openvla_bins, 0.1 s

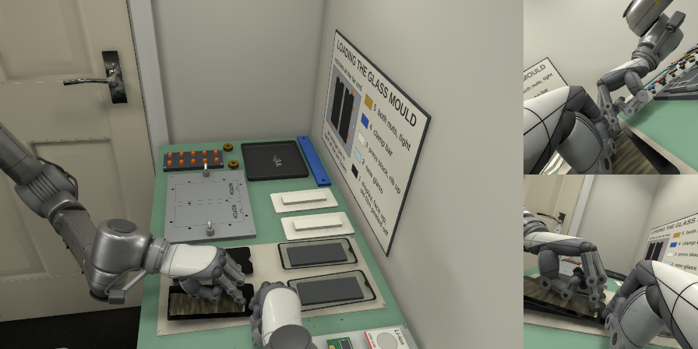R -13 238 703, -31 28 91, 16 -93 34, 0, tips 22 47 87, 18 52 135, 7 47 80, -11 44 72. L -51 229 714, 58 70 41, -80 42 43, 0, tips 22 -48 87, 17 -62 137, 7 -47 80, -11 -44 71. Base. Camera 611, 2 -81 -58

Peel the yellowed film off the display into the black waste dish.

128 128 128 128 128 128 0 128 128 128 128 128 128 128 128 128 128 128 128 126 128 128 128 128 128 0 128 128 128 128 128 128 128 128 128 128 128 128 128 128 128
